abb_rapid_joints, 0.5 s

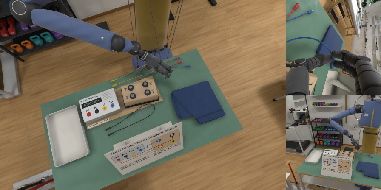R joints 64 52 -100 123 -11 -22 82, 648 -2 200, 40 72 -57, 48 36 80, 0, tips 0 -13 159, 15 3 160, -15 11 160. Torso joints 927. Base. Camera 1032 -166 1047, -30 0 -95, 9 100 -3
MoveAbsJ [64.2,52.4,-99.7,123.4,-11.2,-21.8,82.2], vmax, fine, tool0;
g_MoveTo 0.0;
Set_thumb [0.0,-12.7,159.2];
Set_index [15.2,3.3,160.0];
Set_middle [-15.2,10.6,160.0];
Set_torso [926.8];
Set_base [0.0,0.0,0.0];

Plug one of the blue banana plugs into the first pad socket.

MoveAbsJ [53.8,58.9,-95.3,117.8,5.9,-2.8,106.9], vmax, fine, tool0;
Set_thumb [0.0,4.2,147.2];
Set_index [15.2,-9.1,151.6];
Set_middle [-15.2,-4.6,152.0];
Set_base [0.0,-0.1,0.0];
